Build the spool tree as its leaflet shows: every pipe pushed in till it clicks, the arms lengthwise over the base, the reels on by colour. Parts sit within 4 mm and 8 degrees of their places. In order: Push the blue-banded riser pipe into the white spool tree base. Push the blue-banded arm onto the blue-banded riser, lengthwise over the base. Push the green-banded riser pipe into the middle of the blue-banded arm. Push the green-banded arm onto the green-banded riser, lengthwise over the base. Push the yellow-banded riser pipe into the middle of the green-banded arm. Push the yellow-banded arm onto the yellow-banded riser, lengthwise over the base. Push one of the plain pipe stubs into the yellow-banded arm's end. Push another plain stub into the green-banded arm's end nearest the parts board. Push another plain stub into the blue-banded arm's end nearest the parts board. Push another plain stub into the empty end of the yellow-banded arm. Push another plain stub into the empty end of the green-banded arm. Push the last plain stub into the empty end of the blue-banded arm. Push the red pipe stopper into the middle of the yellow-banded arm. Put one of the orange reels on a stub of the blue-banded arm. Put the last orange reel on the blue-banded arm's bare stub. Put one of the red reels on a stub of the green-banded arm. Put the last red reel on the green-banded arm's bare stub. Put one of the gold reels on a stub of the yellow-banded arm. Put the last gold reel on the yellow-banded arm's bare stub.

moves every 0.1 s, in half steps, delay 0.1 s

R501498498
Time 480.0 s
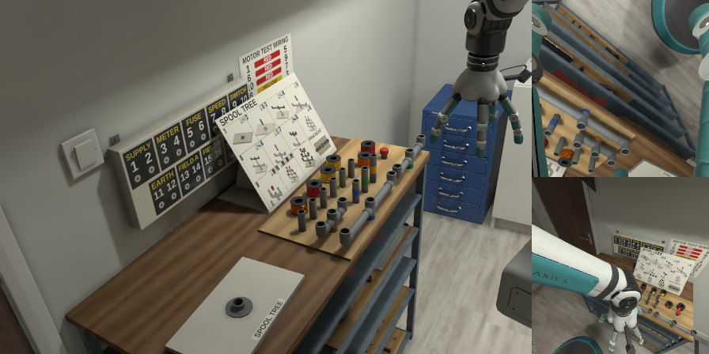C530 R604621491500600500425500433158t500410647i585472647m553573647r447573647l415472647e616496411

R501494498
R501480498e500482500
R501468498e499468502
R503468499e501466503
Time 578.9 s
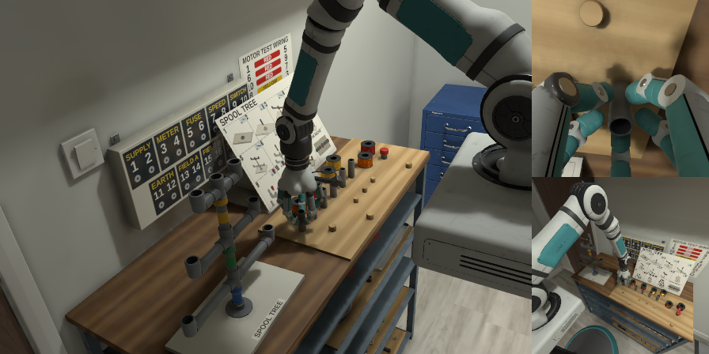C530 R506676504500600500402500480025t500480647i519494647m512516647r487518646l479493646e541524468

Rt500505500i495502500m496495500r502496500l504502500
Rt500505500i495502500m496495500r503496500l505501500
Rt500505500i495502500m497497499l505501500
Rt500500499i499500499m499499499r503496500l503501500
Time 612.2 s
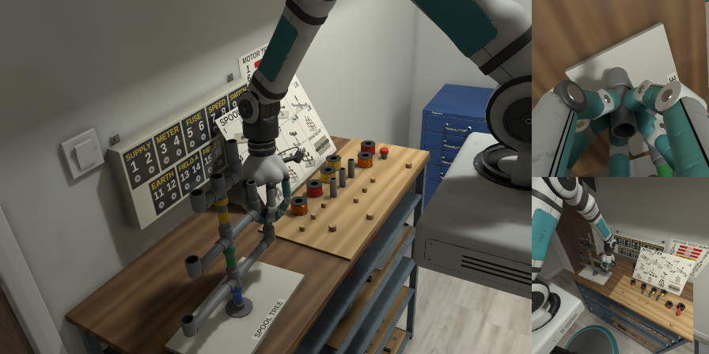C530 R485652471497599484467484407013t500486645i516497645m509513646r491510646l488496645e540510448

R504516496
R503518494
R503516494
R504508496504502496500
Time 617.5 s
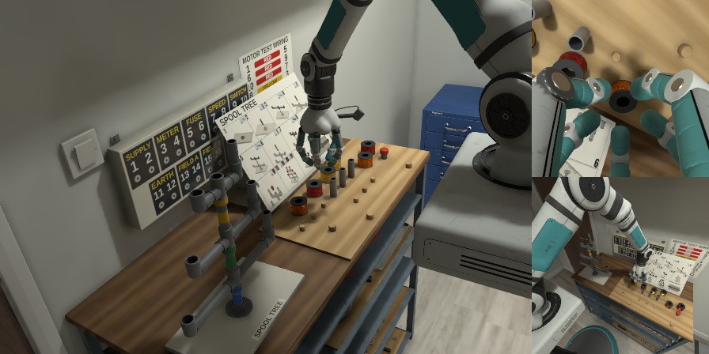C530 R525651533499600497418497443037t500474646i525492647m516522646r484521647l475492646e561515474

R531510545503512497500
R519506529504506499500
R510500513
R504498502
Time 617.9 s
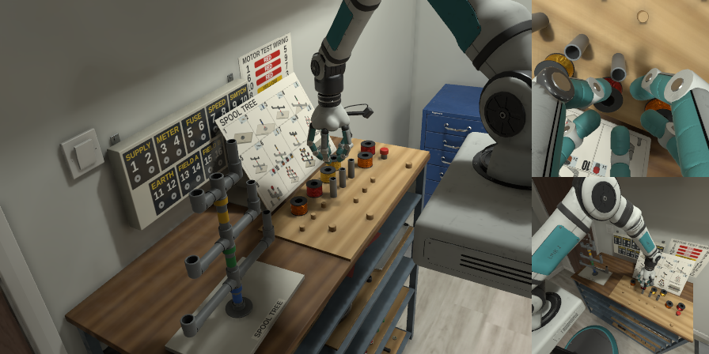C530 R531653542500600500413500450037t500474646i525492647m516522646r484521647l475492646e562518477

hold
hold
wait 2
R500498497
R499496496
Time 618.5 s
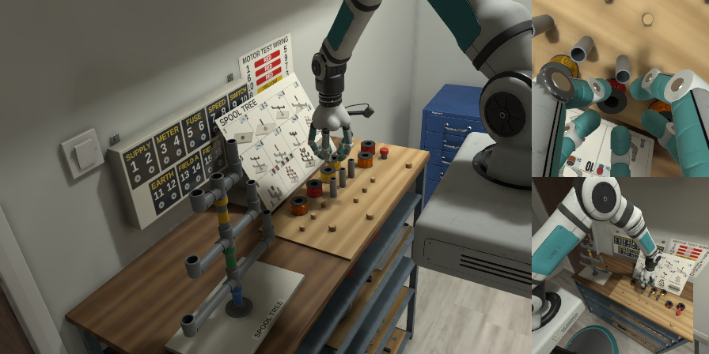C530 R531653542500600500413500450037t500474646i525492647m516522646r484521647l475492646e562518477

hold
R500498497
hold
hold
R501512499500498500500
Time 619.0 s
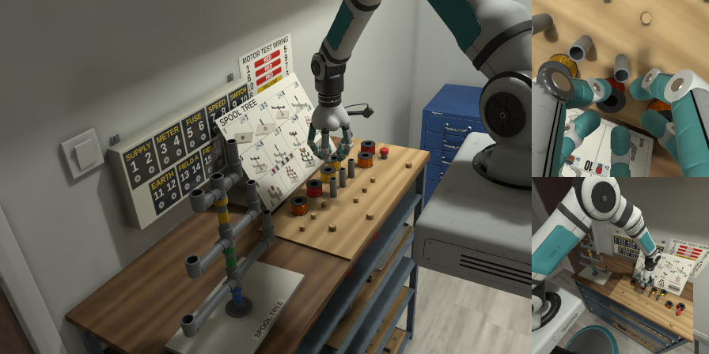C530 R531653541500600500413500450037t500474646i525492647m516522646r484521647l475492646e562518477

R503528497500494500500
R503548497500484500500
R503564497500478500500
R502570496500482500500
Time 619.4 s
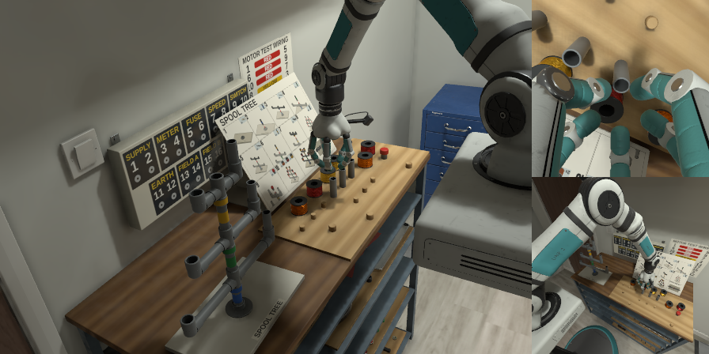C530 R531665541500600499420500440037t500474646i525492647m516522646r484521647l475492646e560524481

R500566497500490500500
R501552499
R501534499
R503516497501500501500
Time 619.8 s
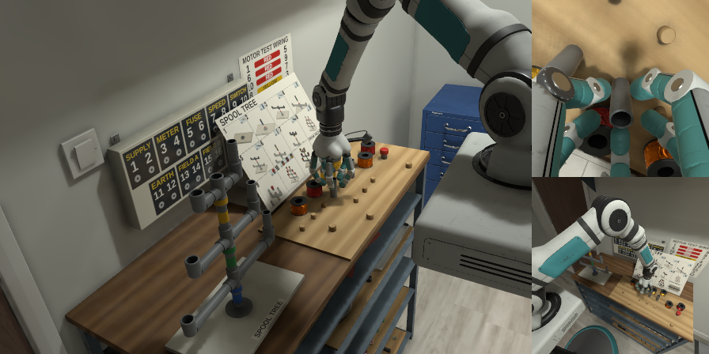C530 R531675541501600499422500438037t500474646i525492647m516522646r484521647l475492646e558532486

hold
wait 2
Rt500501500i498500500m500499500r501499500l501500500
Rt500504500i495501500m498497500r503496500l504501500
hold
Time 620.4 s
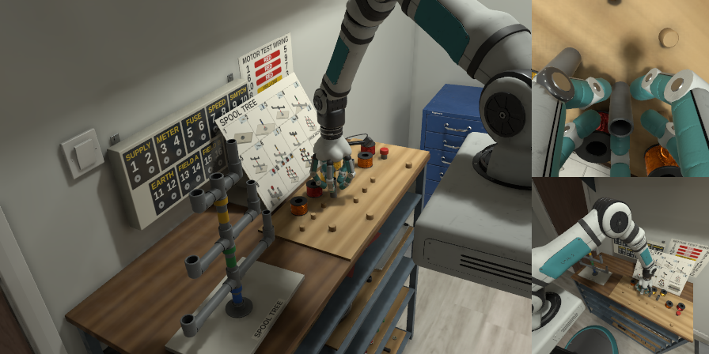C530 R531676541500600500422500437036t500474646i525492647m516521646r485521647l475492646e558532486

Rt500504500i495502500m497497500r503496500l504501500
Rt500504500i495502500m497497500r503496500l504501500
Rt500504500i495502500m497497500r503496500l504501500
Rt500504500i495502500m498496500r503496500l504501500
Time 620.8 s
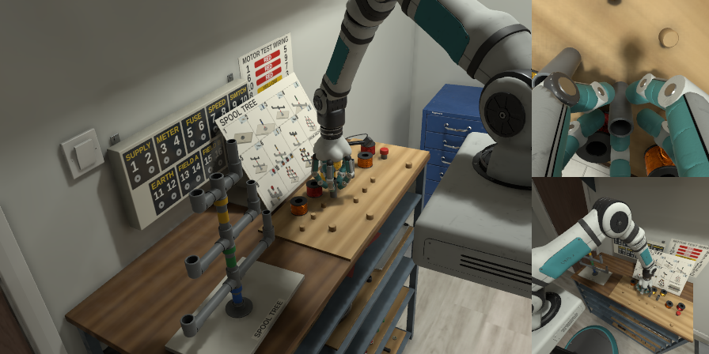C530 R531676541500600500422500437026t500480646i519494647m513518646r488516647l480493646e558532486

Rt500504500i495502499m498496500r503496499l504501500
Rt500504500i494502499m498496500r504496499l504501500
Rt500504500i499500499m497496500r501499499l504502500
Rt500499500m497496500l505502500
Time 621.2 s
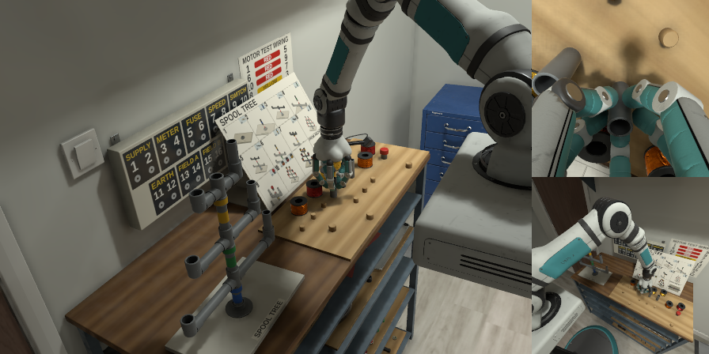C530 R531676541500600500422500437018t500484647i515495647m511514647r490514647l484495647e558532486

Rt500503498i494502497m497497498r504495497l504501498
Rt500510494i483505491m491489491r510486491l514504491
Rt500515492i479507487m488485487r513482487l518506487
R501496499i480507488m489485489r512483488
